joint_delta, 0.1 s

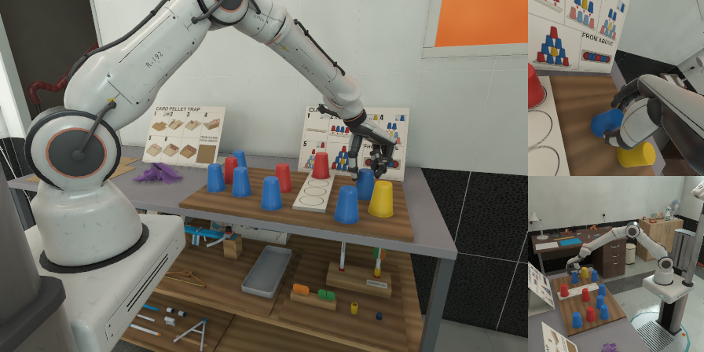R joints 46 43 80 -27 26 23, 589 -559 897, -1 0 -100, 52 -85 -1, 58, tips 21 26 177, 34 106 178, 9 105 178, -14 57 94, -30 56 84. Torso joints 526. Base. Camera -339 -365 1214, 93 14 -34, 14 -99 -3

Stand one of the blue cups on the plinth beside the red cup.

R500504505493488515482t500509500i500489500m500489500r500500500l500500499 B500500500
